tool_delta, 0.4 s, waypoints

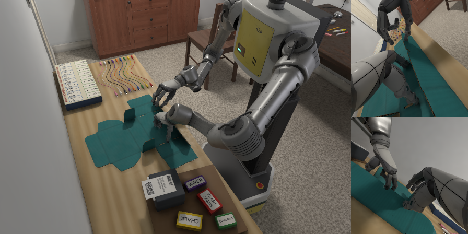R -54 832 959, -49 77 -42, -58 -64 -50, 40, tips 14 25 134, 25 81 135, 7 81 135, -11 44 71. L -32 895 835, -14 99 -5, 52 3 -85, 98, tips 9 6 134, 25 -109 136, 6 -108 135, -11 -44 65. Base. Camera 911, 2 69 72, 100 -3 0

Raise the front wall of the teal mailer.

R494511530500500500499t500500499i500500500m501500500r500500500 L503502507499501500485t500497501i501501500m501502500r500499499 B500500500
